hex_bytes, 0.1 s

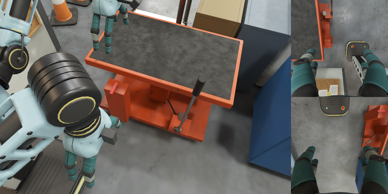R -91 431 137, 0 100 0, 34 0 94, 112, tips 19 -66 131, 19 66 131, -19 66 131, -19 -66 131. L -89 429 485, 1 100 -3, -33 -2 -94, 112, tips 19 66 131, 19 -66 131, -19 -66 131, -19 66 131. Camera 1460, 2 85 52, 100 -3 0

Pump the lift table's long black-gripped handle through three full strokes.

8008008008048057FF00080080080080080080080080080080080080088F82886075D88D7A5000800800800800800800800800800800800800
